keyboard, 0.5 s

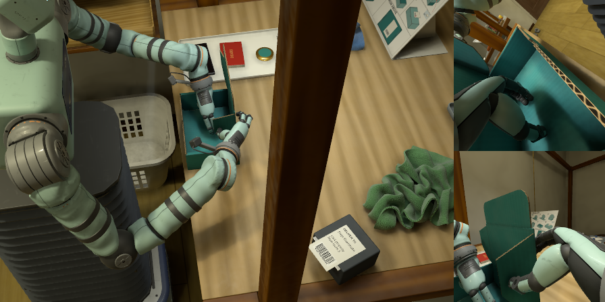R -5 1125 957, -24 53 81, 80 -36 47, 50, tips 13 7 104, 18 70 105, 4 70 105. L -62 1267 1076, 18 98 2, -27 2 96, 46, tips 9 -10 104, 17 -68 105, 4 -69 105. Base. Camera 2082, -1 79 61, 100 1 0

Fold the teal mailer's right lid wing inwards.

R> d33 r15 s40 x1 thumb 0 1 1
